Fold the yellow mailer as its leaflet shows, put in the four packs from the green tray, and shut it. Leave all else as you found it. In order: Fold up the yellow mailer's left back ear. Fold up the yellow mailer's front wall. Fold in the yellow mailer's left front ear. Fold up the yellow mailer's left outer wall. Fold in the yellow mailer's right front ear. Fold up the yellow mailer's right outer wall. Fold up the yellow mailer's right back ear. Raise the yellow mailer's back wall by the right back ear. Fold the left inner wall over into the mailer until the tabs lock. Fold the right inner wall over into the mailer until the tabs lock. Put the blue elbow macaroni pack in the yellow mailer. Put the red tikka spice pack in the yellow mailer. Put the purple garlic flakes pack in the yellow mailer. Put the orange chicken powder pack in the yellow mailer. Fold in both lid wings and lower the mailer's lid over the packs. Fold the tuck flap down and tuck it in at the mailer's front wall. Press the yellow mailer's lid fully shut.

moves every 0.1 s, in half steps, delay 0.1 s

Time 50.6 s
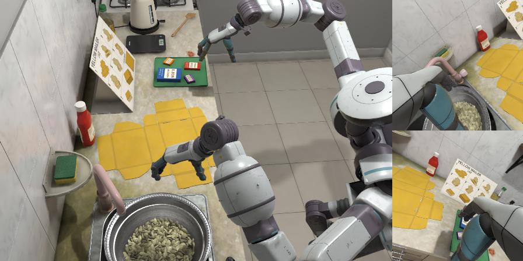C545 R524745610500600500400500510119t521486652i530630654m506630655e652717655 L488744446500600500599500489119t522514652i530370654m506370654e566746358

hold
R500496500 L500496500
R500488500e505480496 L500488500e494506508
R503478500e509462494 L503478500e490506513
R503468500e510452493 L503470500e493496512
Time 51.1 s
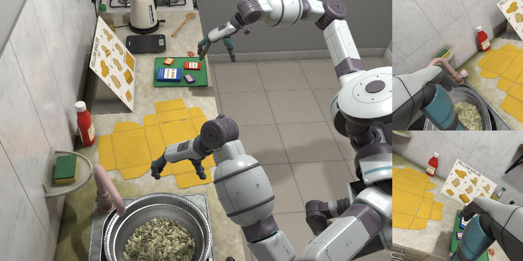C545 R524742610500600500401500510119t521486652i530630654m506630655e653712655 L488741446500600500599500489119t522514652i530370654m506370654e565747360

R501462498e509446492 L502462501e495486514
R500454500e510440490 L500454500e493480515
R500450500e510440490 L500450500e492476517
R500456500e508446493 L500456500e495476514
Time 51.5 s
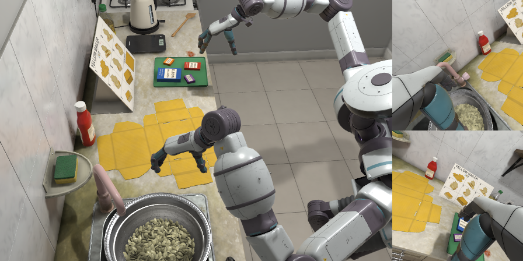C545 R525732610500600500400500510119t521486652i530630654m506630655e655700652 L488731446500600501599500489119t522514652i530370654m506370654e563743363

R500458500e508448493 L500458500499500502500e497472510
R500462500e508452493 L500462500e500472507
R500464500e506456495 L500464500e500474507
R500464500500500503500e506456495 L500464500e500472507
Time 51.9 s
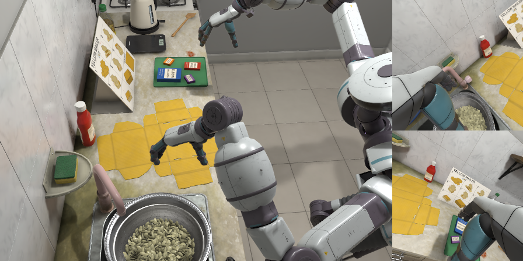C545 R525724610500600500400500510119t521486652i530630654m506630655e656689651 L488722446499600500599501489119t522514652i530370654m506370654e563737365

R500464500e506456495 L499464502e500472507
R500464500500500500500e504456495 L500464500e500472507
R500462500e502454494 L500464500e501470506
R500462500e504454495 L500462500e501470506
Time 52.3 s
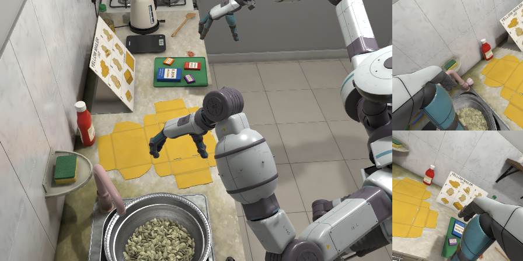C545 R525715610500600500400500510119t521486652i530630654m506630655e657679650 L488714446499600500599501489119t522514652i530370654m506370654e562730367

R500458500e505450494 L502458501e501468508
R500454500e506446492 L502454501e501464508
R500458500e506448492 L500458500e502466507
R502462501e506452495 L500462500e504468505
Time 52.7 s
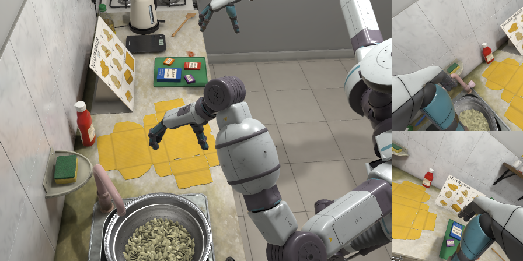C545 R525706610499600500401499510119t521486652i530630654m506630655e658668648 L488704446499600500599501489119t522514652i530370654m506370654e562723368

R500460500e506450495 L500460500e504466505
R500458500e508446493 L500456500e504464505
R501458498e508448493 L500460500e505466506
R501456498e508446493 L502458501e505464506
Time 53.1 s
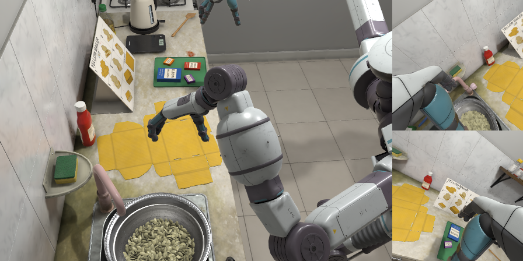C545 R525697610500600500400500510119t521486652i530630654m506630655e659656647 L488695446499600500599501489119t522514652i530370654m506370654e563715370

R500456500e509444492 L502456501e507464508
R500460500e507444490 L500458500e508464506
R500464500e506446492 L498464499e508468506
R500464500e507444490 L498464499e508468509
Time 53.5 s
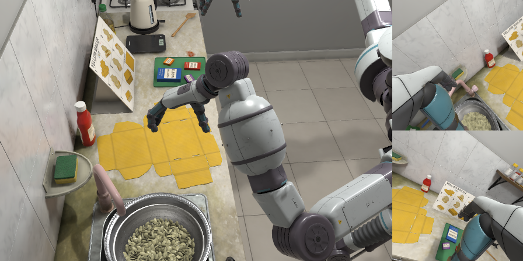C545 R525688610500600500401500510119t521486652i530630654m506630655e660644645 L488686446499600500599501489119t522514652i530370654m506370654e564707372

R499468502e506444489 L499468502e511470509
R497478500e503446490 L499480502e514476508
R497490500e500458493 L497492500e512488507
R497502500500500500500 L496502499501500498500e504502508
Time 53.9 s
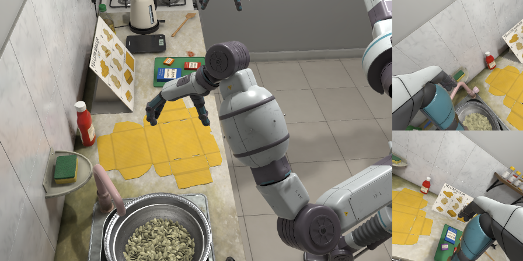C545 R525682610500600500401500510119t521486652i530630654m506630655e661632642 L488681446499600500599501489119t522514652i530370654m506370654e567701374

R496508502 L497510500e497510508
hold
R500490500500500500500 L499490502499500502500
L503492500
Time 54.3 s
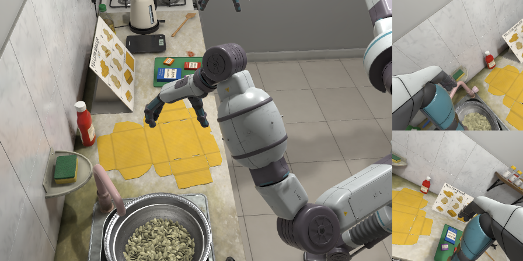C545 R524684610501600500401501510119t521486652i530630654m506630655e660632642 L487683446500600500599500489119t522514652i530370654m506370654e567703375

R504496498
B500499501
B500495502
B501490504
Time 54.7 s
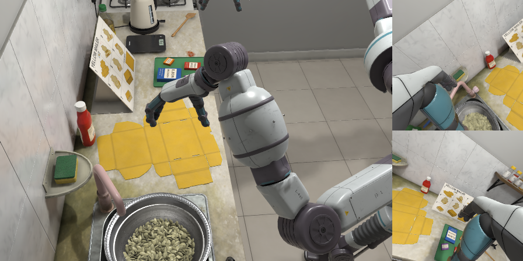C545 R524684610501600500400501510119t521486652i530630654m506630655e660632643 L488683446500600500599500489119t522514652i530370654m506370654e567703375

B501486506
B501481507
B502477509
B502474511
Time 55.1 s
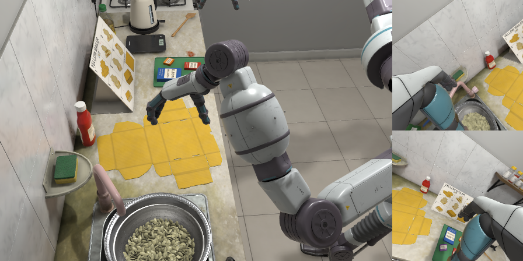C545 R522684614501600500400501508119t521486652i530630654m506630655e656632650 L489683450500600500600500491119t522514652i530370654m506370654e570703380

B503471512
B503469513
B503467514
B503465515
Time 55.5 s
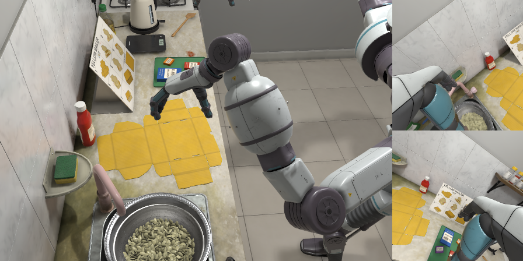C545 R517684621501600500400501504119t521486652i530630654m506630655e650632662 L491683456500600500600500495119t522514652i530370654m506370654e574703389

B503463515
B503462515
B503463515
B503464515
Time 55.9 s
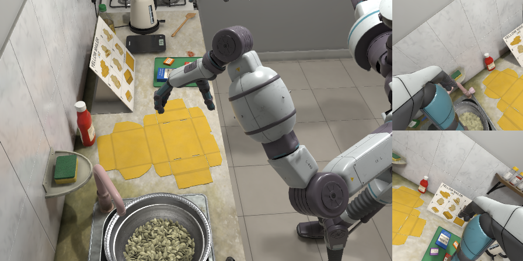C545 R511684630500600500400500499119t521486652i530630654m506630655e642632677 L493682463500600500600500500119t522514652i530370654m506370654e579702401

B503465515
B503466514
B503468513
B502471512
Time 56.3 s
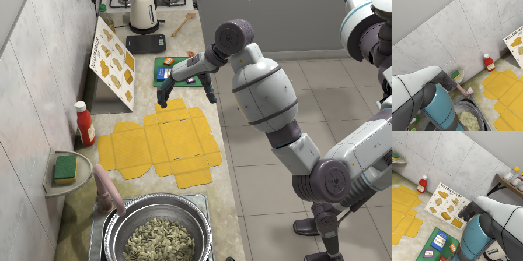C545 R505684637501600500400501495119t521486652i530630654m506630655e634632690 L494682470500600500600500504119t522514652i530370654m506370654e583702411

B502475511
B502478509
B502482507
B501486506
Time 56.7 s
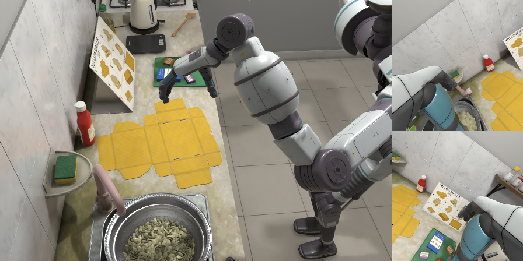C545 R501684642500600500400500492119t521486652i530630654m506630655e629632698 L495682475500600500600500507119t522514652i530370654m506370654e585702418

B500491504
B500495502
hold
hold
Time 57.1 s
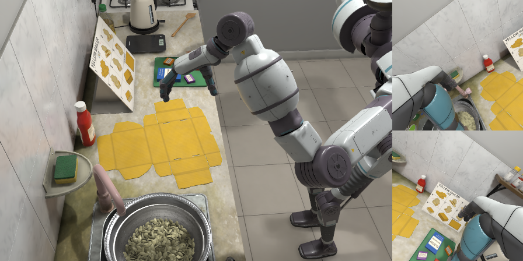C545 R500684644500600500400500491119t521486652i530630654m506630655e627632701 L495682476500600500600500508119t522514652i530370654m506370654e586702420

hold
hold
hold
hold
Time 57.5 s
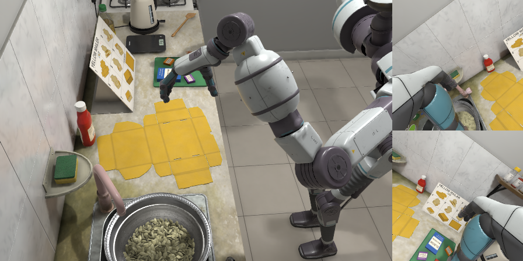C545 R500684643500600500400501491119t521486652i530630654m506630655e627632700 L495682475500600500600500508119t522514652i530370654m506370654e586702420

hold
hold
hold
Lm500501500
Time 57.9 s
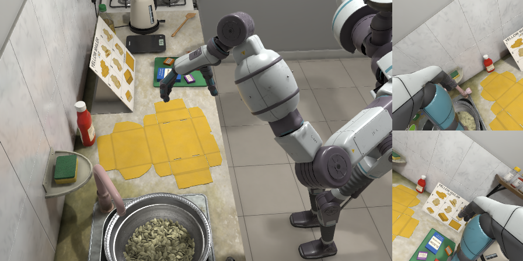C545 R500683643500600500400500491119t521486652i530630654m506630655e627632701 L495682475500600500600500508119t522514652i530370654m506370654e586702420

Li498500500m500518500
Li495500500m500549485
Li493500499m502566457
Li494500499m503551443
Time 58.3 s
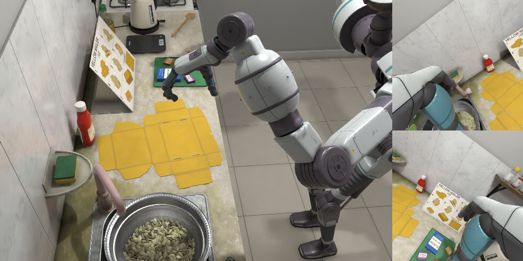C545 R500684643500600500400500491119t521486652i530630654m506630655e627632701 L495682476500600500600500508097t522514652i525371653m506423636e586702420

Lm503523458
hold
Lm500501494
Lm500500498
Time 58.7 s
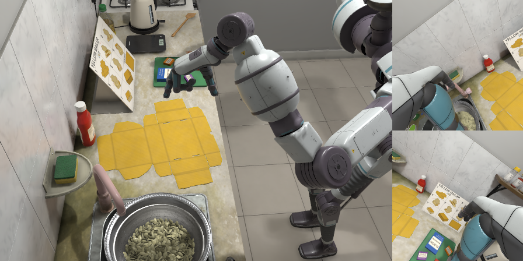C545 R500684643500600500400500491119t521486652i530630654m506630655e627632701 L495682475500600500600500508086t522514652i522371653m509446593e586702420

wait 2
R500500503
R502498507
R505496514502498501500
R507494518
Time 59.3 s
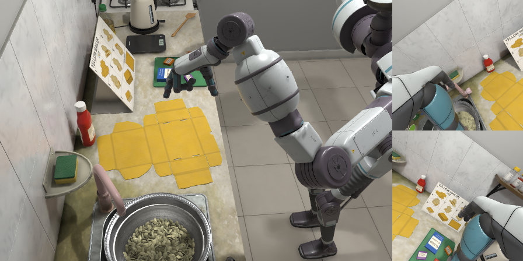C545 R501683645500600501400500490119t521486652i530630654m506630655e628633701 L495682475500600500600500508086t522514652i522371653m509446593e586702420

R509492522502498501500e514504508
R508492526503496502500e518504509
R510492530503494502500e521508511
R512490534503494502500e523514515
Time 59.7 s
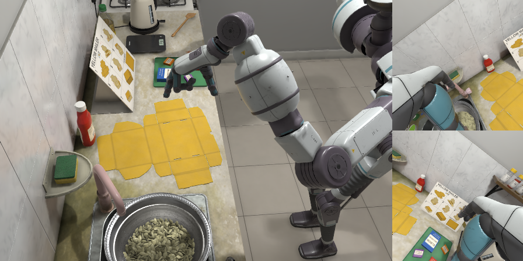C545 R502681650498600502401499487119t521486652i530630654m506630655e632634704 L495683475500600500600500508086t522514652i522371653m509446593e586703420

R514490538504494505500e525516517
R514490541504494505500e527516518
R517492543505494504500e527518518
R518490546505492504500e528522519
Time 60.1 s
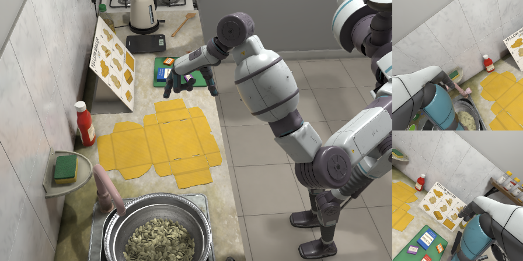C545 R505679659494600505402495483119t521486652i530630654m506630655e638638708 L495682476500600500600500508086t522514652i522371653m509446593e586702420

R519492547505490504500e530526520
R519494547506490505500e530528520
R521494549506490505500e530530520
R521498549506488505500e529536522
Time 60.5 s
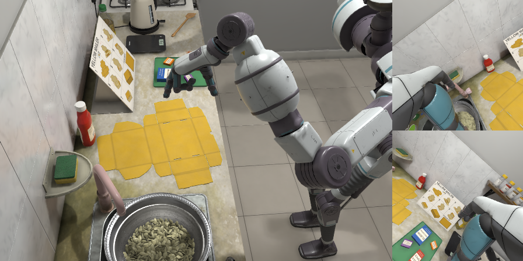C545 R509678670490599508404492475119t521486652i530630654m506630655e644645713 L495682475500600500600500508086t522514652i522371653m509446593e586702420

R521500549505488506500e527538521
R520504546505486506500e525540519
R518506542508484506500e523546520
R517506541508484506500e521546519
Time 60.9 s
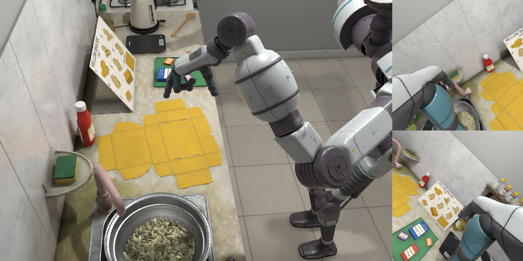C545 R513678680483598511408489464119t521486652i530630654m506630655e650655718 L495682476500600500600500508086t522514652i522371653m509446593e586703420

R515510537507484508500e519548517
R513512533508482509500e515552517
R508514529508480509500e509554514
R506514525508480509500e506554512
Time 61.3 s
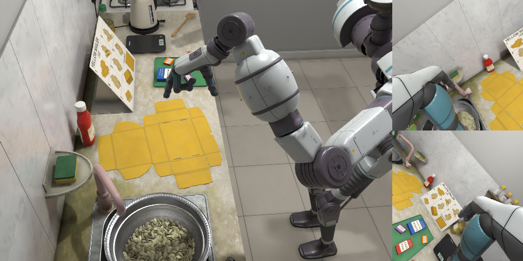C545 R515680688475596514415484451119t521486652i530630654m506630655e654667722 L495682476500600500600500508086t522514652i522371653m509446593e586702420

R503518520508478509500e501556511
R497522513507478508500e496558509
R494530508504482505500e490560507
R491548506499484502500e486564505
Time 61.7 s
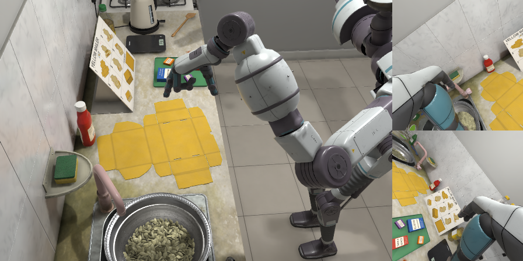C545 R515686691467593513424482437119t521486652i530630654m506630655e652681724 L495683476500600500600500508086t522514652i522371653m509446593e586703420

R484554501494486498500e478562503 Le499500502
R482568491490488493500e468566498 Le498502503
R478574483487490490500e461566495
R473572472489488489500e452564491
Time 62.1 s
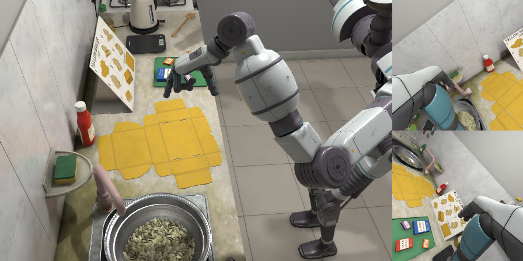C545 R511699689469595503430480431119t521486652i530630654m506630655e646695723 L495682476500600500600500508086t522514652i522371653m509446593e586703420

R472570461489486489500e447562487
R469566448489484489500e442556483
R467560442490484490500e437550480
R464552435492482491500e433544476
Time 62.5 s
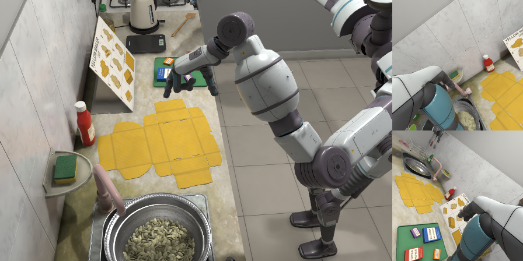C545 R505714678477597492437479425119t521486652i530630654m506630655e633707720 L495682476500600500600500508086t522514652i522371653m509446593e586703420

R465546428494482491500e432536473
R464538422496480492500e433528472
R466532419496480492500e430522469
R469528416498478493500e432518468
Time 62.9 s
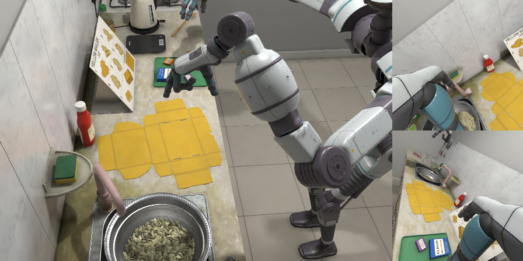C545 R498723661485598486448480417119t521486652i530630654m506630655e618714713 L495682476500600500600500508086t522514652i522371653m509446593e586703421

R470520414499478494500e431510465
R473514414499480494500e434506465
R474510415501480496500e437500464
R478508417502480497500e438496463
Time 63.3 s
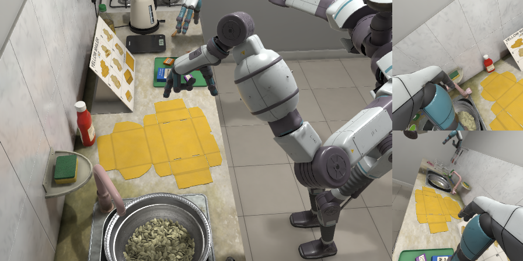C545 R492727642492598484461482410119t521486652i530630654m506630655e603716705 L495683476500600500600500508086t522514652i522371653m509446593e586703421

R481500420504480498500e441490462
R484500422505480496500e444488462
R484498425505480496500e446486461
R486494429504482498500e450482464
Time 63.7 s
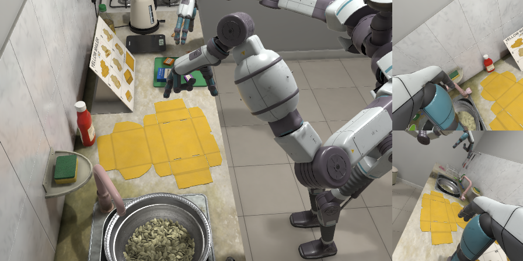C545 R489727625497599487475487404119t521486652i530630654m506630655e591713696 L495682475500600500600500508086t522514652i522371653m509446593e586703420

R490492434506484499500e456480466
R492492441507486498500e458480466
R493488447506486499500e462476468
R495490448506486499500e465478470
